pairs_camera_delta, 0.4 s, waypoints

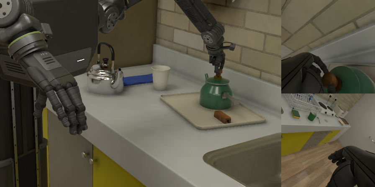R -139 43 779, -4 95 32, 84 20 -50, 81, tips 13 -10 103, 18 89 104, 3 90 105, -11 90 102, -24 88 86. L 313 -85 1841, -3 95 32, -39 28 -88, 14, tips 14 -21 90, 16 -58 91, 6 -38 53, -9 -35 47, -18 -35 43. Base. Camera 626, 4 -95 -31

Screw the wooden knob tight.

R: position x=+1 y=+0 z=+0 | L: position x=-4 y=+5 z=+1 rotation rx=-2.2 ry=+46.9 rz=+15.8 grip=-14 thumb thumb_x=+2 thumb_y=-14 thumb_z=-5 index index_x=+1 index_y=+16 index_z=-6 middle middle_x=+0 middle_y=+0 middle_z=+0 ring ring_x=+0 ring_y=+0 ring_z=+0 little little_x=+1 little_y=+1 little_z=+1 | base forward=+0 left=+0 turn_left=+0.0
